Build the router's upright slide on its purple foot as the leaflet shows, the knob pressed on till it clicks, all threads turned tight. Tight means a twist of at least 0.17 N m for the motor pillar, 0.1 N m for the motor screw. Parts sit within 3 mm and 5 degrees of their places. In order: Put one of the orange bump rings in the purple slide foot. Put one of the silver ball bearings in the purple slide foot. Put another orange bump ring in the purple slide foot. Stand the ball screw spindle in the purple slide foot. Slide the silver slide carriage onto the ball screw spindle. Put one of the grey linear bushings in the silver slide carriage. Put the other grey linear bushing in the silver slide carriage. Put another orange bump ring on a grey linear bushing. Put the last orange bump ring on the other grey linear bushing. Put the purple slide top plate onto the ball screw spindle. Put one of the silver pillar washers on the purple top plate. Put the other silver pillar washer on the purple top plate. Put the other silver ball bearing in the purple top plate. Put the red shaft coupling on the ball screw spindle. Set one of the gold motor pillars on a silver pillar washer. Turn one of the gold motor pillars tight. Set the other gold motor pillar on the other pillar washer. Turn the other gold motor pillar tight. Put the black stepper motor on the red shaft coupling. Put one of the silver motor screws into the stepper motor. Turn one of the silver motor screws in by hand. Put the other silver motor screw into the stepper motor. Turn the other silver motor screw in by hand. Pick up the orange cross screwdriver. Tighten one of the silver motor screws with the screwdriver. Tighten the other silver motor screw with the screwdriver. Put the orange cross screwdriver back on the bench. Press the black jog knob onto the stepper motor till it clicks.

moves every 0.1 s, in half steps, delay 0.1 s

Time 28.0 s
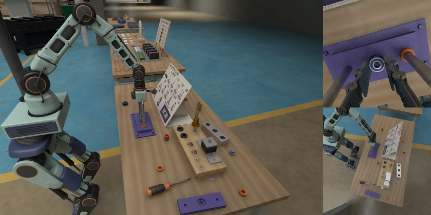C532 R473655480501600500524500403030e418516472

hold
R502508501
R501516503
R501518503
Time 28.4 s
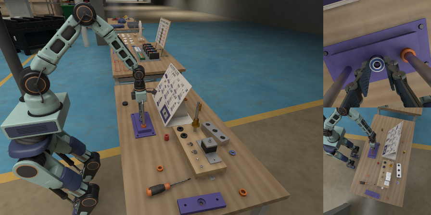C532 R473656480501600500524500403030e418517473

R500514500
hold
hold
hold
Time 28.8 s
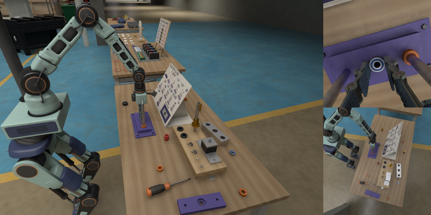C532 R473658480501600500524500403030e420518473

R500500500500500500513
hold
hold
hold
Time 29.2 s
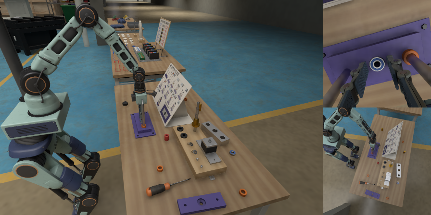C532 R473658480501600500524500403043e420518473

hold
hold
R500478500
R500454500
R500436500
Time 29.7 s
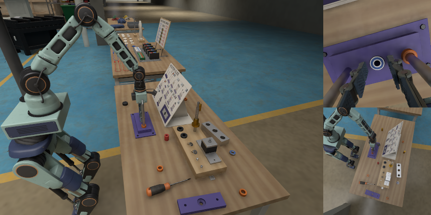C532 R473655481501600500524500403043e419517473

R500426500
R500420500
R498418499e456464489
R500412500
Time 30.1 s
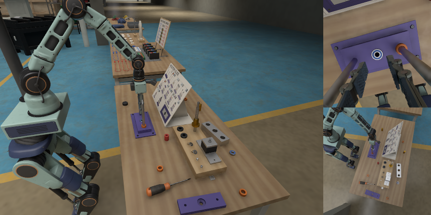C532 R473639480501600500524500403043e411509470

R499410502
R502406501
R502398501500500500500
R500394500
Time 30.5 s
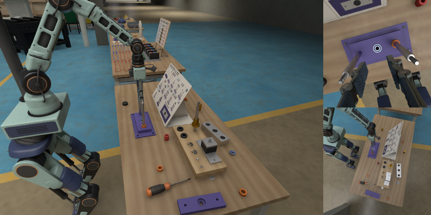C532 R473618480501600501524500403043e401502465

R500396500
R500416500
R500440500
R500468500
